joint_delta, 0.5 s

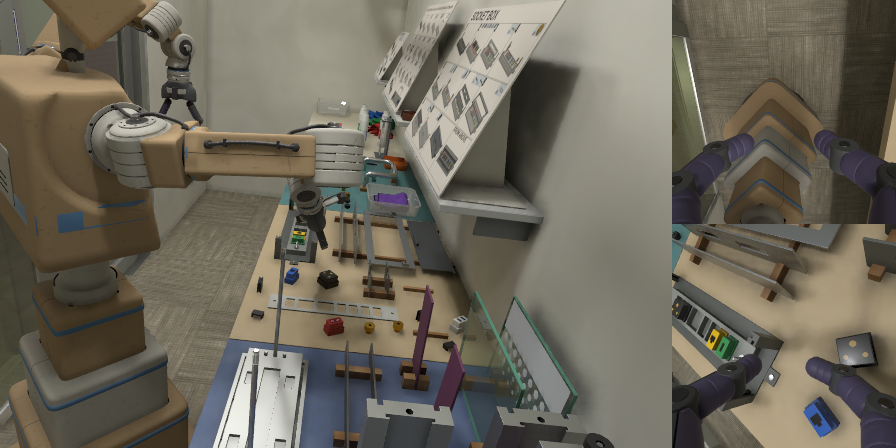R joints 103 50 -116 117 -38 -24 -100, 487 -223 129, 56 29 -77, -24 -84 -49, 33, tips 0 -25 146, 0 24 146. L joints 145 29 -122 115 -67 40 -54, 346 235 283, 0 0 -100, 71 -70 0, 45, tips 0 31 146, 0 -31 146. Torso joints 474. Base. Camera -255 -967 627, 67 62 -40, 71 -69 12

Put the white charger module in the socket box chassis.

R472565530465466493763500t500500500i500500500 L500500500500500500500499t500500500i500500500 B500500500
